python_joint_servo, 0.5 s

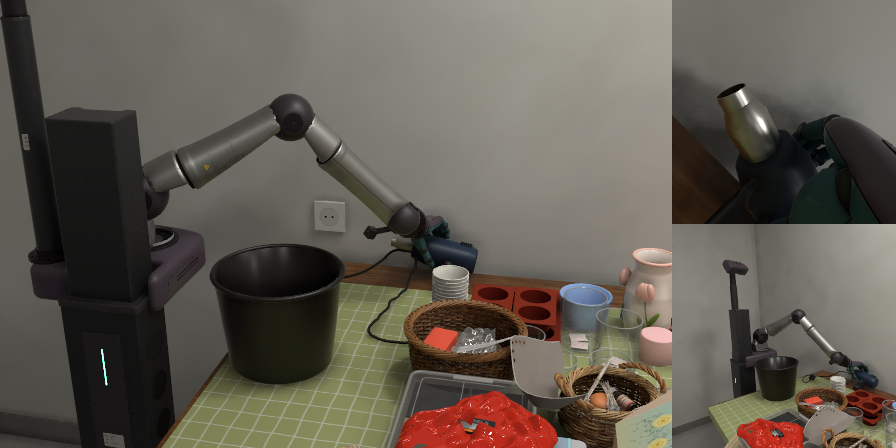R joints 66 66 1 69 91 41 -148, 477 -560 58, 33 -33 -88, 94 8 32, 63, tips 17 7 125, 21 84 125, 4 85 125, -13 85 122, -28 80 109. Torso joints 649. Camera -1404 -808 865, 90 24 -36, 25 -97 -2
arm.servo_j([1.146, 1.144, 0.024, 1.210, 1.590, 0.708, -2.581])
arm.gripper.move(0.063)
arm.move_thumb(0.017, 0.007, 0.125)
arm.move_index(0.021, 0.084, 0.125)
arm.move_middle(0.004, 0.085, 0.125)
arm.move_ring(-0.013, 0.085, 0.122)
arm.move_little(-0.028, 0.080, 0.109)
torso.move(0.649)

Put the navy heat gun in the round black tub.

arm.servo_j([1.134, 0.879, -0.046, 1.355, 1.476, 0.772, -2.350])
arm.gripper.move(0.047)
arm.move_thumb(0.013, 0.026, 0.123)
arm.move_index(0.021, 0.074, 0.125)
arm.move_middle(0.004, 0.079, 0.124)
arm.move_ring(-0.012, 0.081, 0.122)
torso.move(0.647)
